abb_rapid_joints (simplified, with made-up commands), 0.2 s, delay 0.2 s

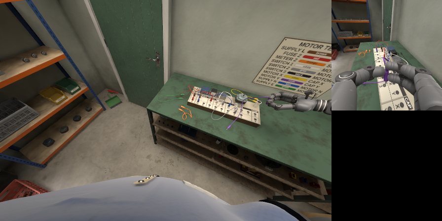R joints 106 89 -123 101 -20 42 153, 717 -525 252, 45 80 -41, 87 -50 -2, 2, tips 0 -15 159, 15 5 161, -15 13 161. Torso joints 786. Base. Camera 128 4 755, 61 13 -79, 19 -98 -1
MoveAbsJ [106.0,88.8,-122.7,100.7,-20.1,42.0,152.8], v10, fine, tool0;
g_MoveTo 1.7;
Set_thumb [0.0,-14.9,159.1];
Set_index [15.2,5.4,160.6];
Set_middle [-15.2,13.2,160.5];
Set_torso [786.3];
Set_base [0.0,0.0,0.0];

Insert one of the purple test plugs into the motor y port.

MoveAbsJ [92.1,84.4,-127.8,98.8,14.5,30.6,166.1], v300, fine, tool0;
g_MoveTo 0.0;
Set_thumb [0.0,-7.9,155.0];
Set_index [15.2,0.0,157.7];
Set_middle [-15.2,7.2,157.6];
Set_base [-0.1,0.0,0.0];
